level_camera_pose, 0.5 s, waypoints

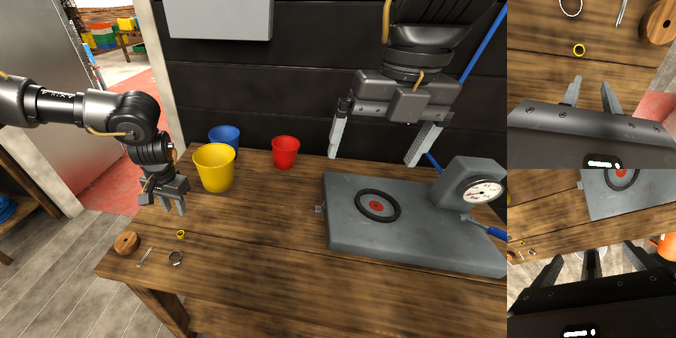R 191 197 276, 0 100 0, 98 0 -19, 110. L -223 464 383, 1 100 1, -96 1 28, 37. Camera 519, 0 64 77, 100 0 0
R548549319500600500598500481110 L444616346501600501404501528037

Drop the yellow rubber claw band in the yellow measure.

L450612334500600500414500551046
